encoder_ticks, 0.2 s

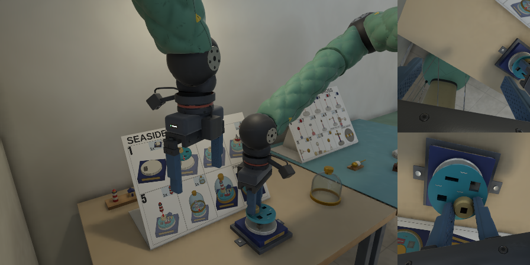R joints 92 60 -124 132 -113 66 -107, 518 -268 82, 1 0 -100, -7 100 0, 27. L joints 134 1 -138 124 -61 34 -93, 538 -67 261, 0 0 -100, 0 -100 0, 110. Torso joints 820. Camera 254 270 490, 60 -73 -32, -78 -63 -4
3095,2728,640,3549,766,2800,828,27,3573,2065,473,3464,1352,2437,992,110,820

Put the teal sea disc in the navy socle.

3087,2728,639,3545,758,2795,828,0,3572,2065,474,3463,1352,2437,991,110,820
